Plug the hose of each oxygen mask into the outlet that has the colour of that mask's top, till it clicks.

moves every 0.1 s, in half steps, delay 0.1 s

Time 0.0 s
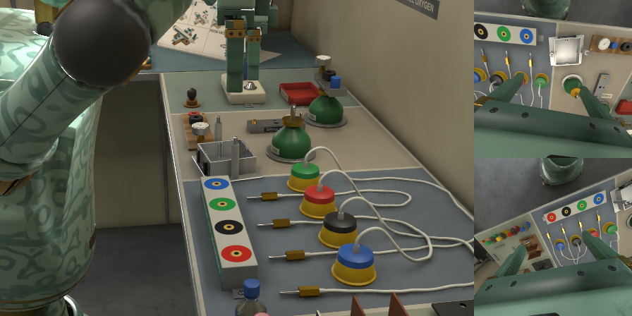C525 R498566458500600499497501600110e467539398 L507591543499600500498500600110e470548604

hold
B499498503
R498498501 B497494512
R497498499 L497498499 B495488525
B492482537
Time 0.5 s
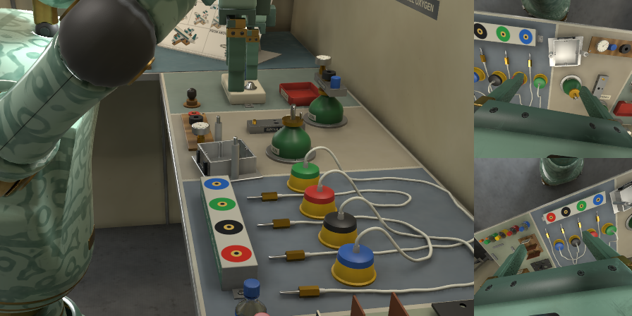C525 R499566460500600499494501600110e469539398 L505591545499600500494500600110e465548604

B490476547
B488471555
R499500498 B487467563
B486464570
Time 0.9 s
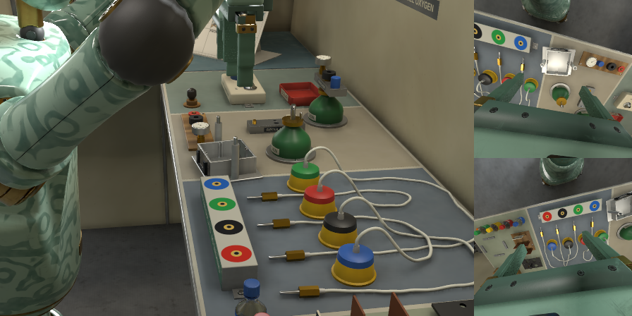C525 R499566465500600499477501597110e481539400 L491591550499600500477500597110e442548602

B485462574
B485462575
B485462575
B486462573
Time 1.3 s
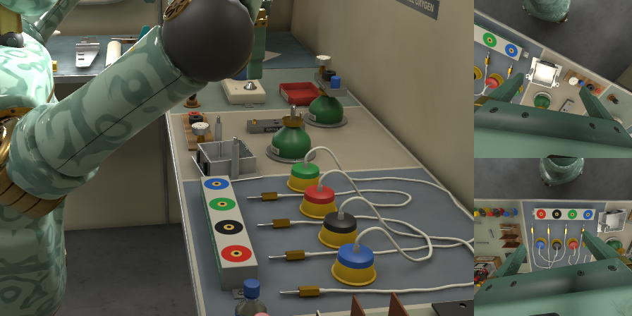C525 R499566473500600499455501589110e496539405 L471591553499600499455500589110e412548593

B486464568
B487468562
B489472555
B491477546
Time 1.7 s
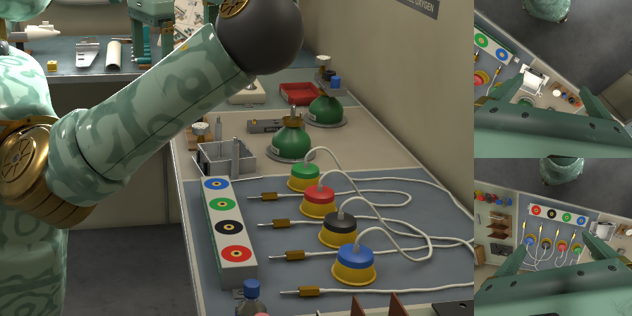C525 R497566479501600500439501579110e508539412 L454591553499600499439500579110e389548580

B492483534
B495489523
B498494511
hold
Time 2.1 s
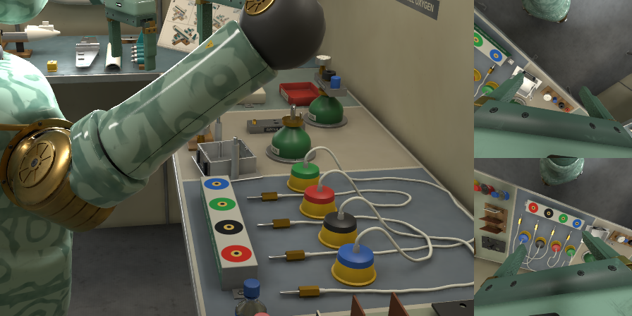C525 R496566482501600500433501574110e512539416 L448591552499600499433500574110e380548574

hold
hold
hold
hold
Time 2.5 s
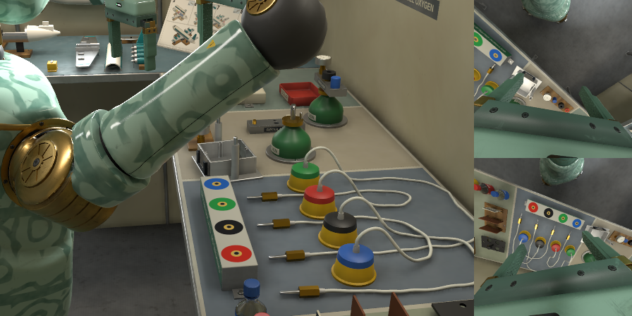C525 R497566482500600500433501574110e512539415 L448591552499600499433500574110e380548574

hold
R500500500
R510514507500504504500
R531546523497512512500e518524516
R553588539493524523500e530542526
R570628547491534528500e538562531
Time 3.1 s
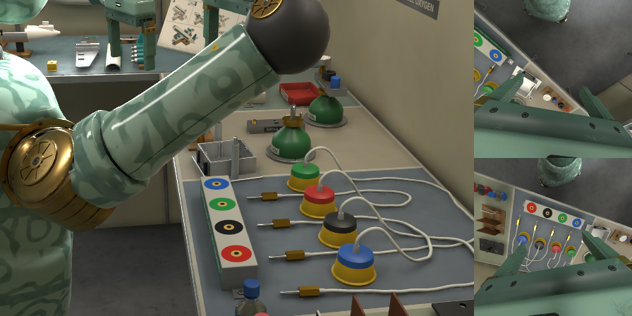C525 R501573485494600498438498578110e515544419 L448591551499600499433500574110e380548574

R575660543487542530500e542580529
R569678530487546528500e540588530
R557678514487546524500e532584521
R542652501488538517500e522570510
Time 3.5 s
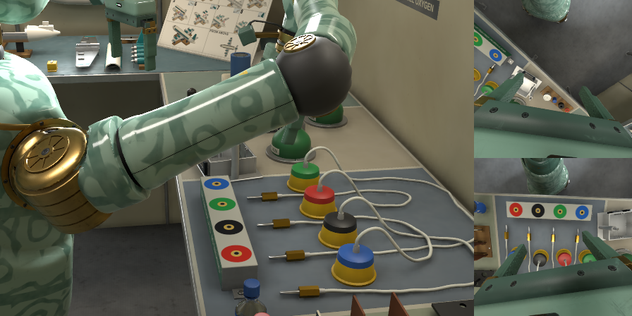C525 R517609494470595494467496594110e524562425 L448591552499600499433500574110e380548574

R526606495491526509500e514550507
R511552495495514502500e505522502
hold
R499500498
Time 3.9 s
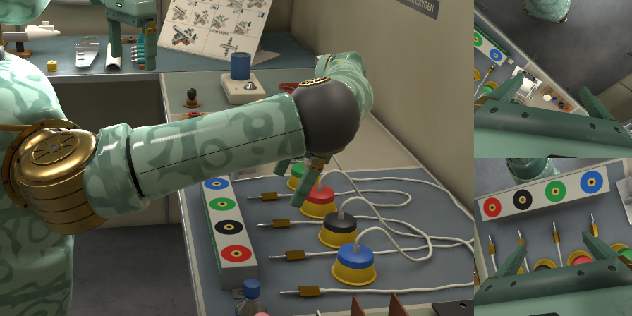C525 R522629494463593493483501599110e525569426 L448591552499600499433500574110e380548574

hold
hold
R498512501500500500460
R496530502502500499460
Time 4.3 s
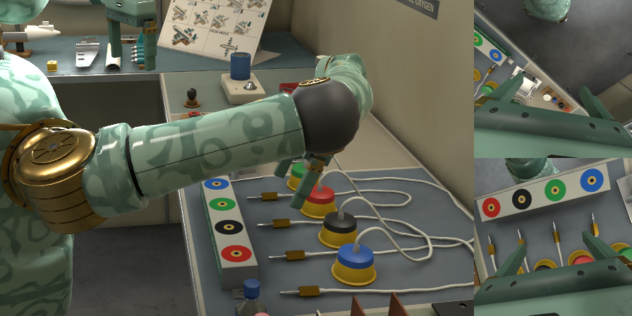C525 R522629494463593493483500599110e526569427 L448591552499600499433500574110e380548574

R497548503503498501460
R499560503501498502470
R498558501500498500500
R497546499
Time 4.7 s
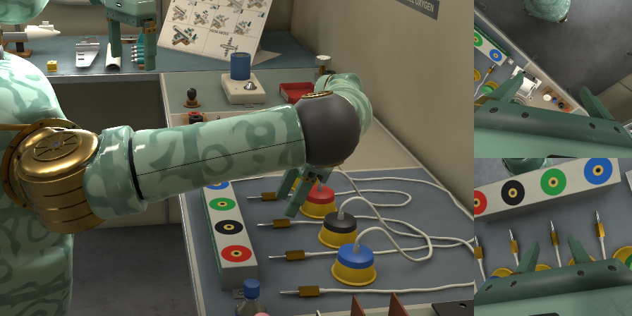C525 R522641494462592493482500598040e527576428 L448591552499600499433500574110e380548574

R497530499
R499518498
R500508500
R500504500
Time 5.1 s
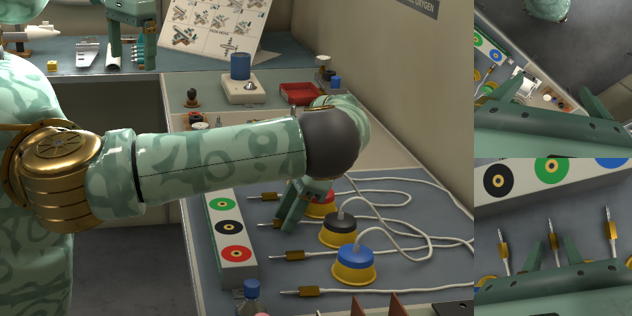C525 R521647494463593493482500598040e527579428 L448591552499600499433500574110e380548574

hold
hold
R499500498500500500460
hold
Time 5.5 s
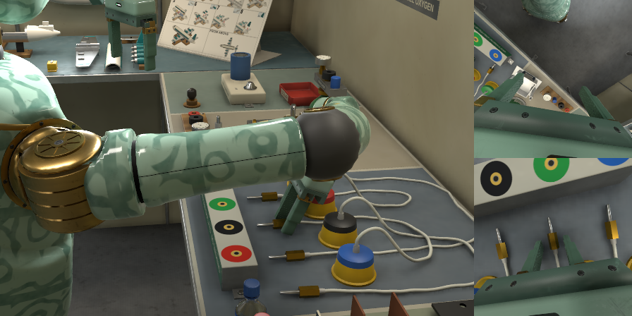C525 R521647494463593493482500598023e527579428 L448591552499600499433500574110e380548574

hold
hold
hold
hold
R496486502501500497500
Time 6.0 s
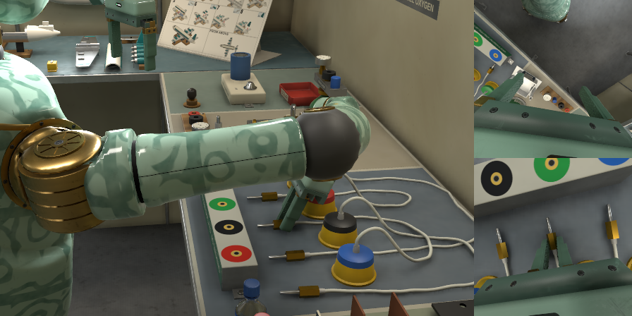C525 R521647494463593493482500598016e527579428 L448591552499600499433500574110e380548574

R495470504501500493500
R493458510502500481500
R491456515506500471500
R490460518507500466500
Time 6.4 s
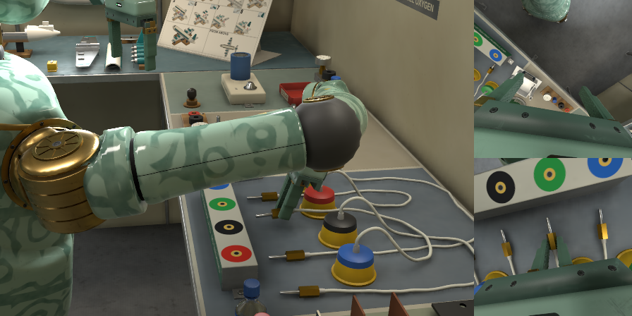C525 R520640496476597496482500598016e526573427 L448591552499600499433500574110e380548574

R490466518506502464500
R490470518507500462500
R489472518507500462500
R484472518506500464500
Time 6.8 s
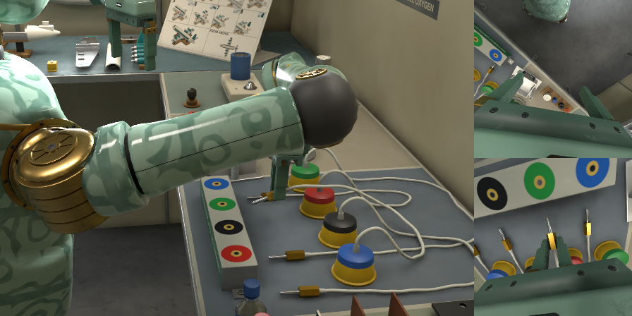C525 R518633500505600501482500598016e524565428 L448591552499600499433500574110e380548574

R484474518506500464500
R482476519506500464500
R478478519506500464500
R475480518505500463500
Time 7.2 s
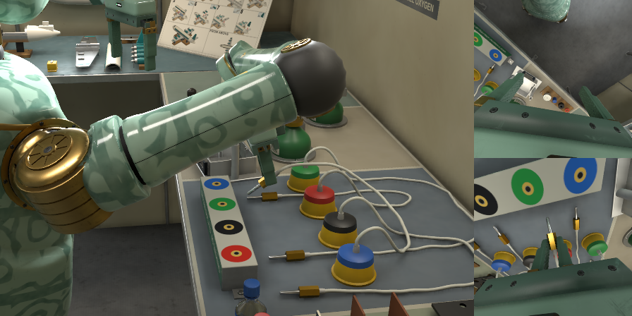C525 R514628505531595506482500598016e520557434 L448591552499600499433500574110e380548574

R474480516507500462500
R474482514508500464500
R473484512506500464500
R471486513505502463500
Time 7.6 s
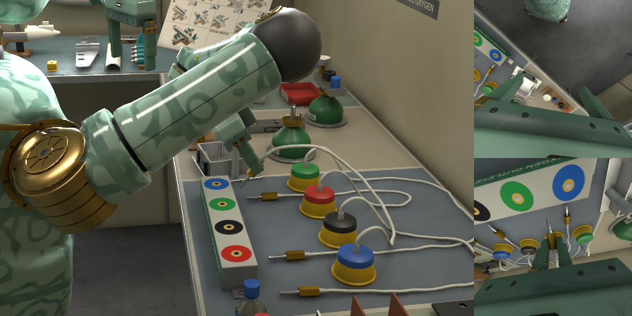C525 R508624508557582511482500598016e512549445 L448591552499600499433500574110e380548574

R469486514505502463500
R468488512505500463500
R468488512505500463500
R468492512506500464500
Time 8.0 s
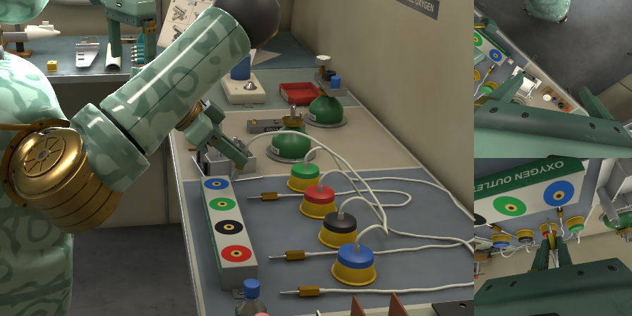C525 R501622511578561513483500599016e498544461 L448591552499600499433500574110e380548574

R468492512506500464500
R464494512505500467500
R460498514505500472500
R467504511503500483500
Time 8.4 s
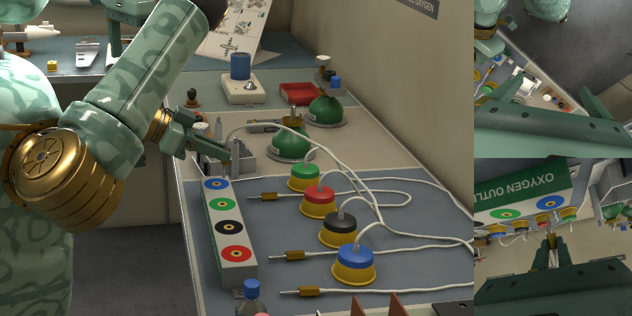C525 R493621514590540516483500599016e480544475 L448591552499600499433500574110e380548574

R479510507
hold
R497502499
hold
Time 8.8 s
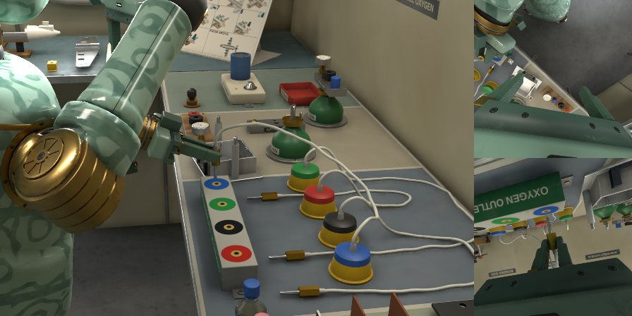C525 R491623515591537516483500599016e477546477 L448591552499600499433500574110e380548574

hold
hold
R503506501
R505512502
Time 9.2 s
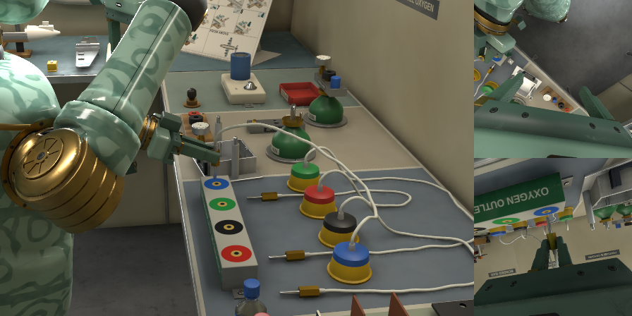C525 R491623515591538516483500599016e477546478 L448591552499600499433500574110e380548574

R504514500
R500514500
R497516499
R499518498
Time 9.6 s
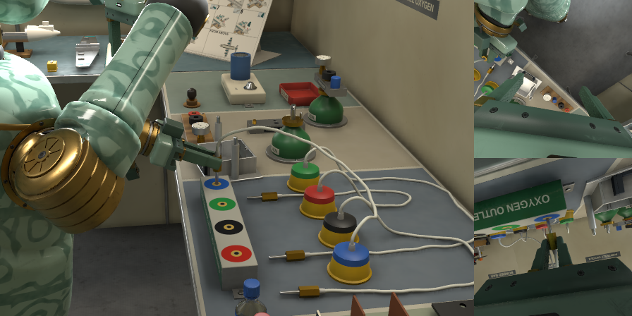C525 R491627515591537516483500599016e477549479 L448591552499600499433500574110e380548574

R499520498
R497520499
R497522499499500503500
R497520499498500505500
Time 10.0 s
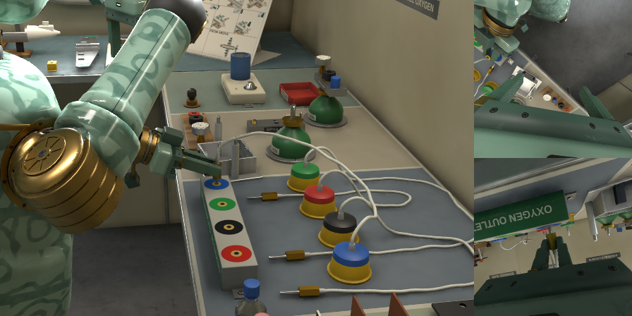C525 R491630515592536516483499599016e476551481 L448591552499600499433500574110e380548574

R497522499
R497526499497500508500
R498530501
R497526499
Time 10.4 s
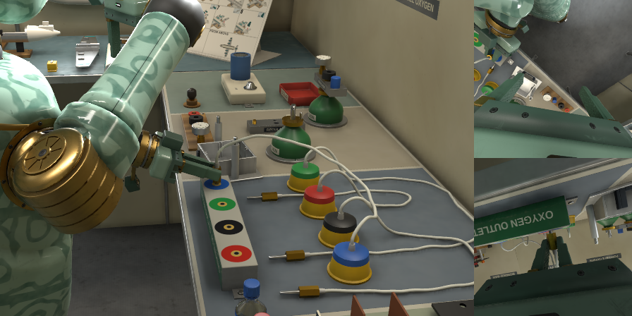C525 R491633515592537515484500599016e476553482 L448591551499600499433500574110e380548574

R497522499499498507500
R497522499
hold
hold
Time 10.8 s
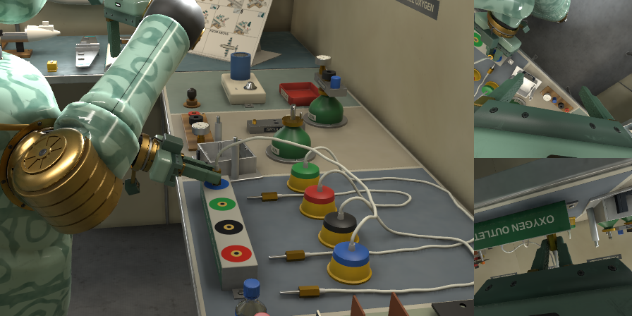C525 R491634515592537516484499599016e476554483 L448591551499600499433500574110e380548574

hold
R500510500498498505500
R500506500497498503500
R500502500499500503500
R500498500
R500498500500500500500
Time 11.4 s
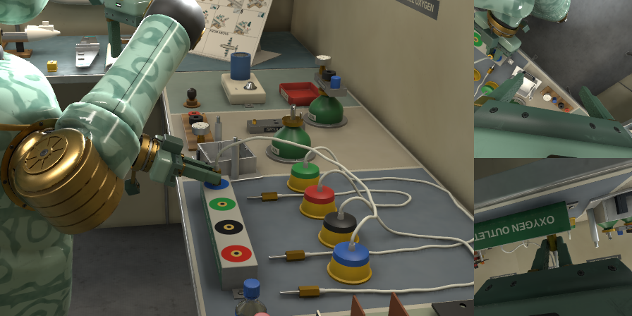C525 R491634515592537516483500599016e476554483 L448591552499600499433500574110e380548574

hold
hold
R500500500500500500523
hold
hold
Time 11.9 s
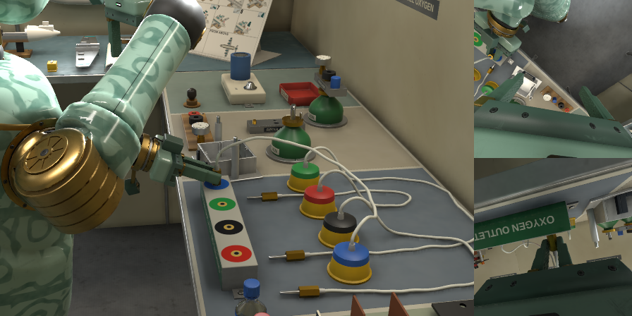C525 R491634515591537516483500599039e476554483 L448591552499600499433500574110e380548574

R499496498
R497484497
R495468498499500503500e510480484
R493448494498500514500
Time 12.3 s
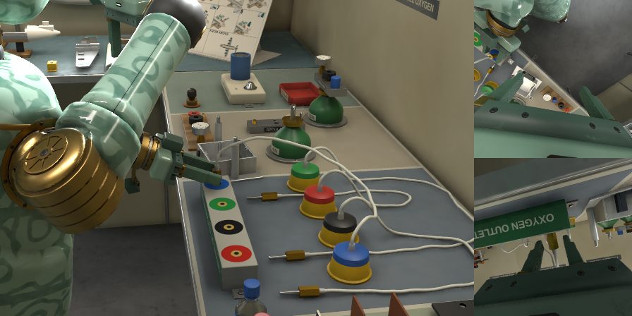C525 R491631515591537516483500599039e477551481 L448591552499600499433500574110e380548574

R497436488496500526500
R504440480495500533500
R513454474496500535500
R521470468496500535500
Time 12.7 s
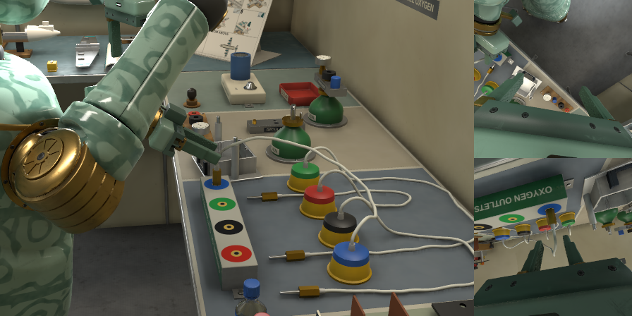C525 R491619512582556514483500599039e491541465 L448591552499600499433500574110e380548574

R525480462493500534500
R527488459493500534500
R529494458496500535500
R530500460496500535500
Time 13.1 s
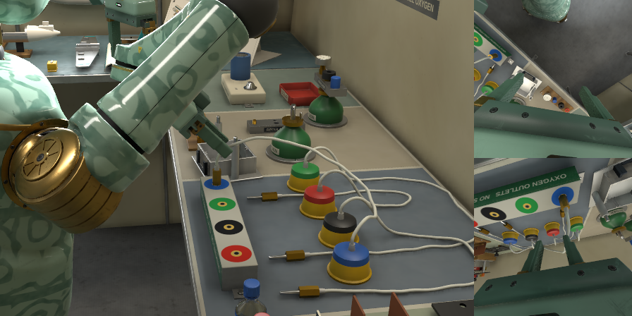C525 R497615504564576512483500598039e507542445 L448591552499600499433500574110e380548574

R532504459493502534500
R530506460493502534500
R530508460493500534500
R530512460493500534500
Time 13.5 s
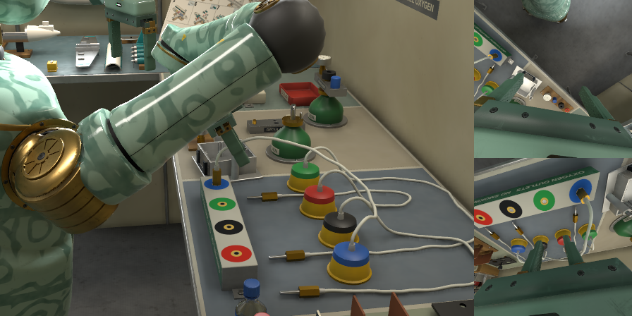C525 R504616495541591508483499599039e517548427 L448591552499600499433500574110e380548574

R530514460494500536500
R529514463496500535500
R529516463495502533500
R529518463493500534500
